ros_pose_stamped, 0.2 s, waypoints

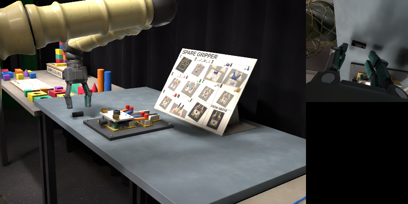R 513 61 57, -6 -25 -97, 97 -24 0, 60. Base. Camera -122 -1125 408, 63 73 -25, 76 -65 2
pose: {position: {x: 0.5128, y: 0.0609, z: 0.0570}, orientation: {x: 0.780, y: 0.613, z: -0.101, w: 0.079}}
gripper: {position: 0.0605}
base: {forward: 0.0000, left: 0.0000, turn_left: 0.000}

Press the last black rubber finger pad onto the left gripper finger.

pose: {position: {x: 0.5128, y: 0.0609, z: 0.0573}, orientation: {x: 0.780, y: 0.612, z: -0.100, w: 0.079}}
base: {forward: 0.0001, left: 0.0000, turn_left: 0.000}
